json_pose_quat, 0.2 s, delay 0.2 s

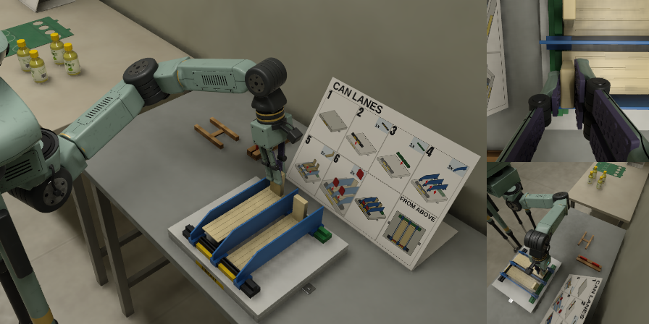R 671 -318 144, 0 -21 -98, -100 0 0, 12. Base. Camera -15 -959 966, 51 57 -64, 75 -66 1
{"arm": {"position": [0.671, -0.318, 0.144], "rotation": [0.072, 0.703, -0.704, 0.075], "gripper": 0.012}, "base": [0.000, 0.000, 0.000]}

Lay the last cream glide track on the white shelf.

{"arm": {"position": [0.669, -0.320, 0.137], "rotation": [0.038, 0.704, -0.707, 0.062], "gripper": 0.000}}
